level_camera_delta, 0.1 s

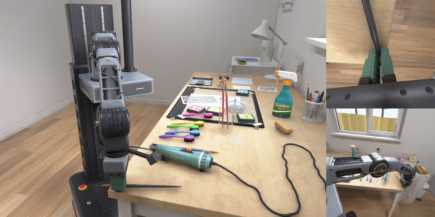R -124 433 561, -1 100 0, 1 0 -100, 7. Camera 453, 0 35 94, 100 0 0

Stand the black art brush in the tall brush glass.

R512461506499493504494
